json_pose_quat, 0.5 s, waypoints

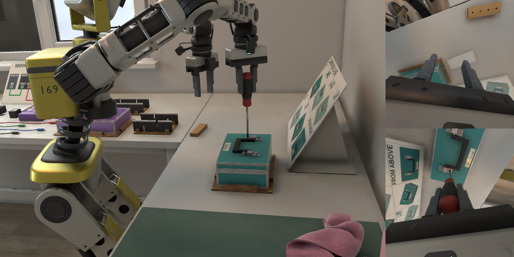R 459 40 242, 0 -2 -100, -97 -23 0, 29. L 341 201 201, 0 0 -100, 71 71 0, 52. Base. Camera 281 -1114 552, 1 94 -34, 100 -3 -6
{"right": {"position": [0.459, 0.040, 0.242], "rotation": [0.005, 0.785, -0.619, 0.006], "gripper": 0.029}, "left": {"position": [0.341, 0.201, 0.201], "rotation": [0.001, -0.383, -0.924, -0.002], "gripper": 0.052}, "base": [0.000, 0.000, 0.000]}

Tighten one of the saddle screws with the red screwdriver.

{"right": {"position": [0.459, 0.040, 0.247], "rotation": [0.002, 0.996, -0.092, 0.007], "gripper": 0.000}}
